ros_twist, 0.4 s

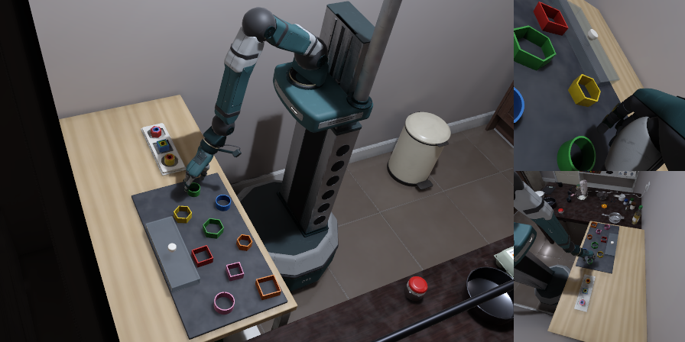R 528 140 860, 6 -11 -99, 91 42 1, 39, tips 15 10 124, 15 84 125, 7 43 74. Base. Camera 1026 1269 2287, -37 -57 -73, -89 43 12

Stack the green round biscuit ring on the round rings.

twist: {linear: {x: 0.001, y: 0.000, z: -0.045}, angular: {x: 0.00, y: 0.00, z: 0.00}}
gripper: {position: 0.032}
thumb: {thumb_x: 0.000, thumb_y: 0.012, thumb_z: 0.000}
index: {index_x: 0.002, index_y: -0.013, index_z: 0.000}
middle: {middle_x: 0.000, middle_y: 0.000, middle_z: 0.000}
cmd_vel: {linear: {x: 0.000, y: 0.000}, angular: {z: 0.000}}
